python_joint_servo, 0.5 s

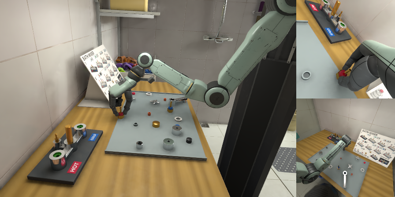R joints 62 18 98 22 -85 -35, 430 -455 41, 0 0 -100, 92 -38 0, 8, tips 20 36 149, 21 74 150, 8 52 87, -14 49 77. Torso joints 640. Base. Camera 896 143 456, -67 -62 -41, -69 72 5
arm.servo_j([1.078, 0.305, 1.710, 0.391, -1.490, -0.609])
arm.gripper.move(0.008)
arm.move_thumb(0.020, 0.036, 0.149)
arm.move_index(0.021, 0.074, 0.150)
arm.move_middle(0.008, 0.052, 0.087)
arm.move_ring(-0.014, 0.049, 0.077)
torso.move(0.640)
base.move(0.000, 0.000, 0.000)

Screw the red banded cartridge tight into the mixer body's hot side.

arm.servo_j([1.075, 0.322, 1.740, 0.389, -1.532, -0.590])
arm.gripper.move(0.000)
arm.move_thumb(0.021, 0.050, 0.146)
arm.move_index(0.023, 0.062, 0.147)
arm.move_middle(0.008, 0.052, 0.079)
arm.move_ring(-0.014, 0.050, 0.071)
